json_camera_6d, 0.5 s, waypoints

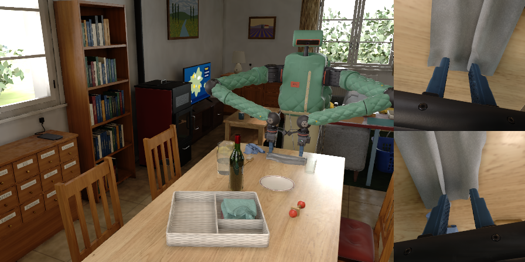R 481 120 2126, 2 94 35, -38 33 -86, 31. L 654 140 2058, 2 94 35, 38 -33 86, 30. Base. Camera 811, 0 -95 -30
{"right": {"position": [0.481, 0.120, 2.126], "rotation": [0.926, 0.110, -0.362, -0.377, 0.332, -0.865], "gripper": 0.031}, "left": {"position": [0.654, 0.140, 2.058], "rotation": [-0.924, -0.113, 0.365, 0.381, -0.334, 0.862], "gripper": 0.030}, "base": [0.000, 0.000, 0.000]}

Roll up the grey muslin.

{"right": {"position": [0.481, 0.123, 2.123], "rotation": [0.926, 0.114, -0.359, -0.377, 0.275, -0.884], "gripper": 0.031}, "left": {"position": [0.653, 0.144, 2.055], "rotation": [-0.924, -0.114, 0.364, 0.382, -0.276, 0.882], "gripper": 0.030}, "base": [0.000, 0.001, 0.001]}
